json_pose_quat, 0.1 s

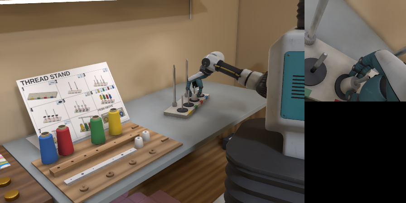R 527 -551 52, 0 0 -100, 100 -9 0, 25, tips 14 27 124, 24 67 125, 6 66 125, -10 43 56, -22 42 51. Base. Camera -22 739 523, 50 -79 -34, -85 -52 -5
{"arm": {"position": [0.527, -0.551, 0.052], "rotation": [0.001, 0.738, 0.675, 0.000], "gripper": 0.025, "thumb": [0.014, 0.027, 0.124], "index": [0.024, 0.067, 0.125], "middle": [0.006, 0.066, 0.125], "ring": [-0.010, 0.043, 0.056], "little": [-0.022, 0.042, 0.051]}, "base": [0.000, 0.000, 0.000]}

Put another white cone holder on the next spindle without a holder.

{"arm": {"position": [0.527, -0.551, 0.053], "gripper": 0.031, "thumb": [0.014, 0.023, 0.124], "index": [0.024, 0.071, 0.125], "middle": [0.006, 0.070, 0.125]}}
